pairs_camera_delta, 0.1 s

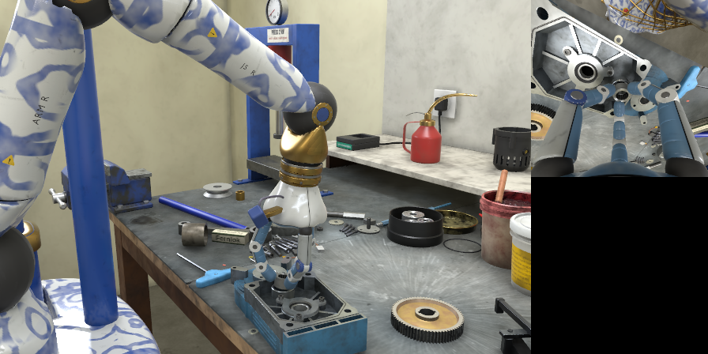R 31 147 759, -12 95 28, -38 -31 87, 23, tips 0 -15 146, 18 11 146, -19 10 147. Camera 393, -1 -97 -25

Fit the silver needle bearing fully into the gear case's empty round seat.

position x=+0 y=+0 z=+0 rotation rx=+0.5 ry=+0.2 rz=-1.0 grip=-15 thumb thumb_x=+0 thumb_y=+5 thumb_z=-2 index index_x=-8 index_y=-4 index_z=-4 middle middle_x=+8 middle_y=-3 middle_z=-3
